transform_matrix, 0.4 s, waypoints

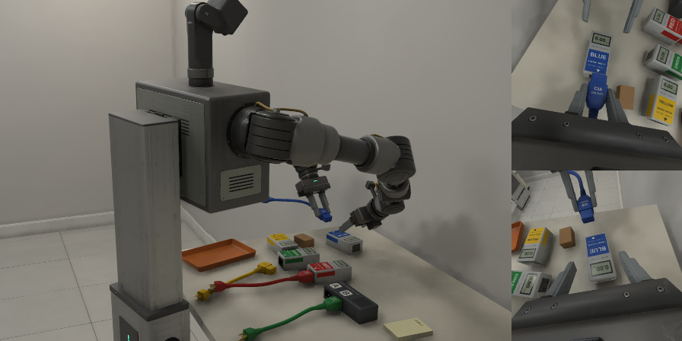R 636 25 94, 5 76 -65, 100 -6 0, 79. L 641 178 99, -4 -59 -81, -100 7 0, 33. Base. Camera -782 -1338 809, 58 77 -26, 80 -60 0
right matrix: 0.042 0.998 0.048 0.636 0.644 -0.064 0.762 0.025 0.764 -0.001 -0.646 0.094; gripper: 0.079
left matrix: -0.052 -0.998 -0.039 0.641 -0.807 0.065 -0.587 0.178 0.588 0.001 -0.809 0.099; gripper: 0.033
base: 0.000 0.000 0.000

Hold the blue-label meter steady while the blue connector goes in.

right matrix: 0.042 0.998 0.048 0.636 0.644 -0.064 0.762 0.024 0.764 -0.001 -0.646 0.094
left matrix: -0.053 -0.998 -0.040 0.640 -0.809 0.066 -0.584 0.177 0.585 0.002 -0.811 0.099; gripper: 0.000
